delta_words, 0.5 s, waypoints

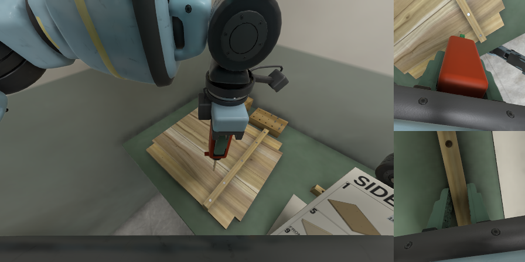R 492 494 62, 16 92 -36, -74 -13 -66, 23. L 47 257 190, 0 100 0, 1 0 -100, 42. Base. Head 0 50. Camera 516, 0 77 64, 100 0 0

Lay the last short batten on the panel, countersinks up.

R left 1 up 6 tipaway 0 close 23 L left 19 down 3 ccw 3 close 10 B500500500 E501500
